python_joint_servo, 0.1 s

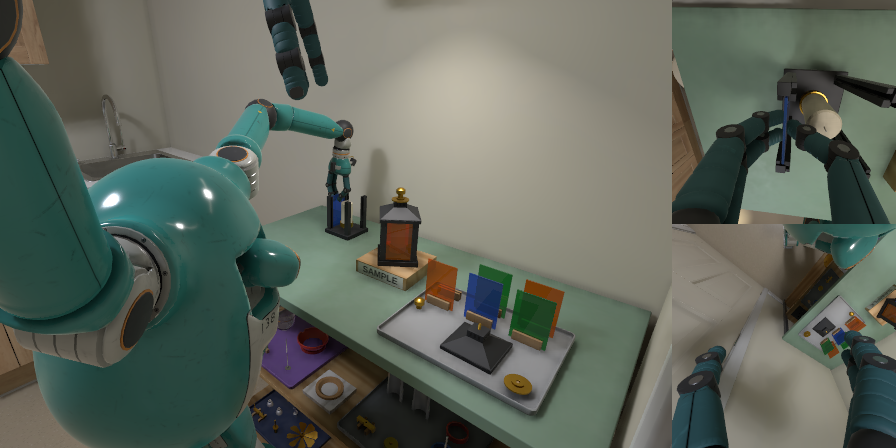R joints -6 146 82 88 -38 115 152, 237 -178 550, 25 0 -97, 0 100 0, 126, tips 0 -75 146, 12 74 147, -12 74 147. L joints 93 115 -109 71 -69 77 -72, 251 731 125, -8 4 -100, 73 -67 -8, 0, tips 0 10 145, 12 -6 147, -12 -6 147. Torso joints 477. Base. Camera 278 -582 561, -2 92 -38, 100 2 0
right.servo_j([-0.105, 2.554, 1.437, 1.527, -0.655, 2.014, 2.650])
right.gripper.move(0.126)
right.move_thumb(0.000, -0.075, 0.146)
right.move_index(0.012, 0.074, 0.147)
right.move_middle(-0.012, 0.074, 0.147)
left.servo_j([1.614, 2.002, -1.902, 1.242, -1.203, 1.340, -1.265])
left.gripper.move(0.000)
left.move_thumb(0.000, 0.010, 0.145)
left.move_index(0.012, -0.006, 0.147)
left.move_middle(-0.012, -0.006, 0.147)
torso.move(0.477)
base.move(0.000, 0.000, 0.000)

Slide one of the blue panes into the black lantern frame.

right.servo_j([-0.104, 2.554, 1.437, 1.527, -0.655, 2.015, 2.651])
left.servo_j([1.616, 2.004, -1.899, 1.243, -1.206, 1.345, -1.264])
left.gripper.move(0.003)
left.move_thumb(0.000, 0.013, 0.145)
left.move_index(0.012, -0.009, 0.147)
left.move_middle(-0.012, -0.008, 0.147)
